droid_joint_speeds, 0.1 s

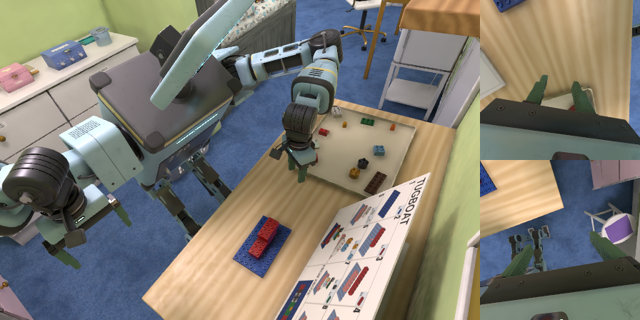R joints 48 101 25 131 125 -109 48, 301 -378 224, 0 0 -100, 0 -100 0, 110. L joints 144 36 -104 116 -77 81 -40, 453 132 71, 0 -1 -100, -89 45 -1, 48. Torso joints 283. Base. Camera 743 -357 718, -52 47 -71, 75 66 -11

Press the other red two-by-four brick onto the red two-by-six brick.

[-0.01, -0.01, -0.01, 0.01, -0.02, 0.00, 0.00, 0.00, 0.08, 0.65, -0.23, 0.26, -0.06, 0.03, -1.07, 0.57, 0.006, 0.000, 0.000, 0.00]
